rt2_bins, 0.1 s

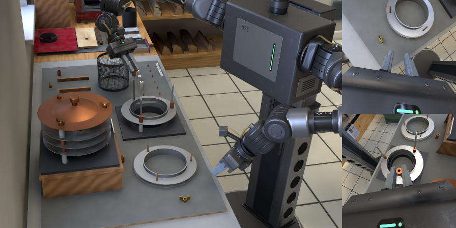R 412 -360 203, -8 76 -65, 99 11 0, 15. L 476 215 121, 20 -55 -81, -94 -35 0, 28. Base. Camera 1291 1017 1019, -52 -67 -53, -80 60 3

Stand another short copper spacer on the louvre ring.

0 128 128 126 128 128 128 255 128 128 128 128 128 128 190 128 128 128
